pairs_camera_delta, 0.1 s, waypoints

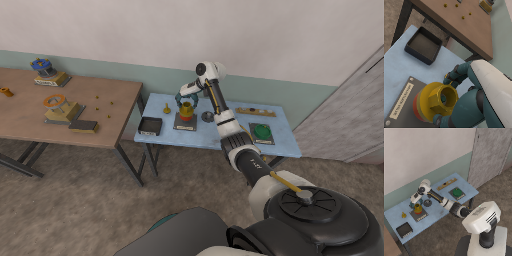R -25 -113 747, -7 60 80, -99 -17 4, 53, tips 15 12 124, 24 81 126, 6 81 125, -10 41 63, -22 40 57. Base. Head -30 45. Camera 655, 8 -60 -80

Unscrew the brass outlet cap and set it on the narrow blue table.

position x=-2 y=+1 z=+0 rotation rx=-2.9 ry=+21.6 rz=+29.3 grip=-1 thumb thumb_x=+0 thumb_y=+0 thumb_z=+0 index index_x=+0 index_y=+0 index_z=+0 middle middle_x=+0 middle_y=+0 middle_z=+0 ring ring_x=+0 ring_y=+0 ring_z=+2 little little_x=+1 little_y=+0 little_z=+2 | base forward=+0 left=+0 turn_left=+0.0 | head pan=+0.2 tilt=+0.0
